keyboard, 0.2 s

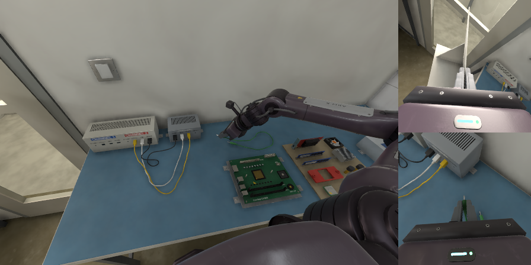R 107 506 474, -46 83 31, 56 0 83, 9. L -678 219 28, -30 63 71, 72 -34 61, 3. Base. Head -25 46. Camera 597, 0 72 69, 100 0 0

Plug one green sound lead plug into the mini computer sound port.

R> a35 s5 i2 e13 x9 L> x3
